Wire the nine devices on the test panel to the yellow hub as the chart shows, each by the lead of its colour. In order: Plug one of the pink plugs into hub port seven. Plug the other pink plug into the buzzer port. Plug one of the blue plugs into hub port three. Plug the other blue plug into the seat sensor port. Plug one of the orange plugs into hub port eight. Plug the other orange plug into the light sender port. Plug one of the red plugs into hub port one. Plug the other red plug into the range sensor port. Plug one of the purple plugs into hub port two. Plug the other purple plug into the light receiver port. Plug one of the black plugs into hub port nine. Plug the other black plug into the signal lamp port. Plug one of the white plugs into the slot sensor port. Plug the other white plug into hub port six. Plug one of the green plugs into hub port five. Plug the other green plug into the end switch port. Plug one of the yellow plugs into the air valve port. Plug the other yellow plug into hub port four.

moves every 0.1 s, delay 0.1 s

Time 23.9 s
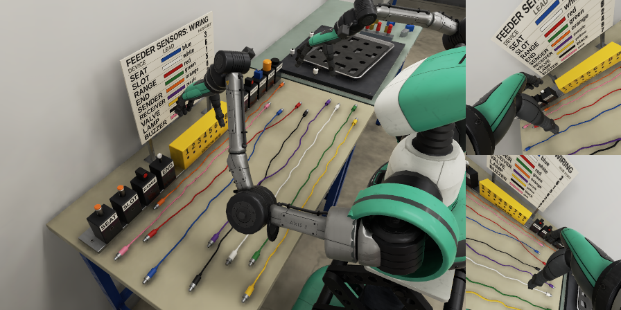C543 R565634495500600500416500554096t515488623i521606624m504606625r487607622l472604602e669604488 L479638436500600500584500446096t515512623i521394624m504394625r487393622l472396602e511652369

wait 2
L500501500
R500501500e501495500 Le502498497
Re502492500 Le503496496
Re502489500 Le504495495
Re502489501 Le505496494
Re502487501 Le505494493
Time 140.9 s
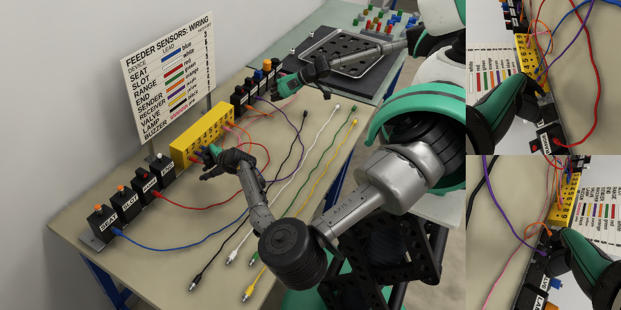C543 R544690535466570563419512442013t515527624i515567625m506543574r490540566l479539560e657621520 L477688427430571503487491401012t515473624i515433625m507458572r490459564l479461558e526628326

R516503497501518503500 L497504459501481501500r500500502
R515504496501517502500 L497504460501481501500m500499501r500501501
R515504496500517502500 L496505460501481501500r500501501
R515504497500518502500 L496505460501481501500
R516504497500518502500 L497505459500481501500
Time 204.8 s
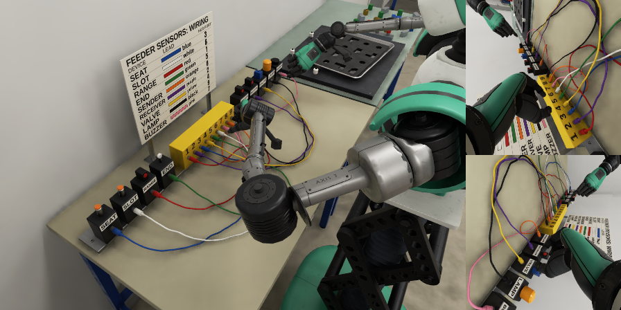C543 R556668545447572545449515415014t515526624i515567625m506544574r490540566l478539560e669607520 L501667459436571529449489415013t515473624i515433625m507456574r490460566l479461560e515619343

hold
hold
hold
hold
hold
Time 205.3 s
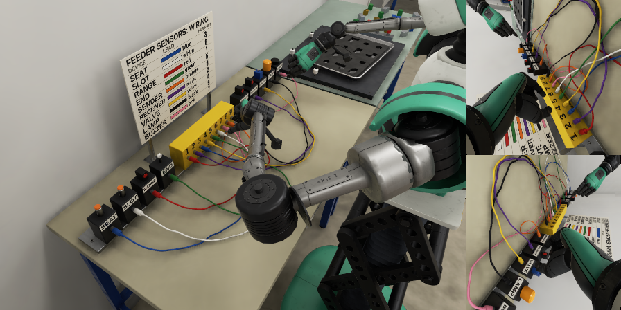C543 R557668545447572545449515415014t515526624i515567625m506544574r490540566l478539560e669607520 L501667459436571529449489415013t515473624i515433625m507456574r490460566l479461560e515619343

hold
hold
hold
hold
hold
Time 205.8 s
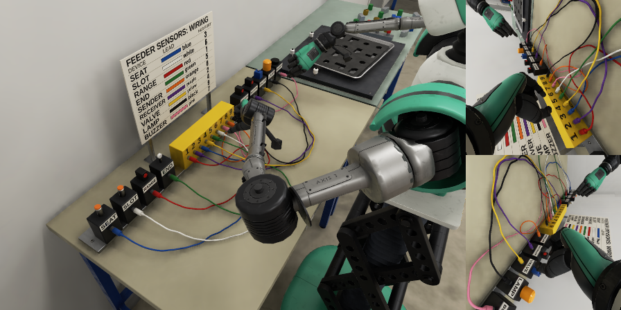C543 R557668545447572545449515415014t515526624i515567625m506544574r490540566l478539560e669607520 L501667459436571529449489415013t515473624i515433625m507456574r490460566l479461560e515619343

done
